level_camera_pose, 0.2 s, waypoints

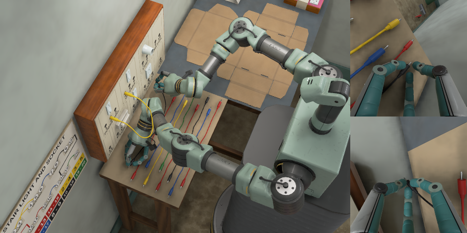R -71 1596 1062, -60 63 50, 5 65 -76, 9, tips 0 -14 147, 12 5 145, -9 4 144. L -178 1644 725, -37 68 -63, -35 -73 -59, 19, tips 0 18 147, 16 -6 146, -15 -6 146. Base. Camera 1660, 0 87 49, 100 0 0
R482899516440563550505565424009t500500500i500500500m500500500 L455911431463568437465427441019t500500500i500500500m500500500 B500500500

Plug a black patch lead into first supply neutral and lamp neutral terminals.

R482899516440563550505565424000i494500498m507499497 L456912432463568437465427441004t500495500i488503497m511504497
